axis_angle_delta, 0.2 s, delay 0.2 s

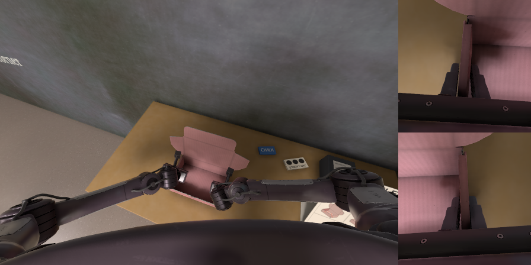R 342 -145 32, 43 -26 -86, -37 -92 9, 13. L 440 76 30, 50 -9 -86, -39 -91 -13, 17. Base. Camera 118 -5 803, 57 -4 -82, -7 -100 0

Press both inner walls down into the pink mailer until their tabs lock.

right position: 0.1 -0.2 -0.5; rotation: -0.74 -0.60 -0.29 2.3; gripper: 1.2
left position: -0.3 0.0 -2.1; rotation: 0.23 -0.97 -0.07 2.3; gripper: 1.6
base: 0.0 0.0 0.0
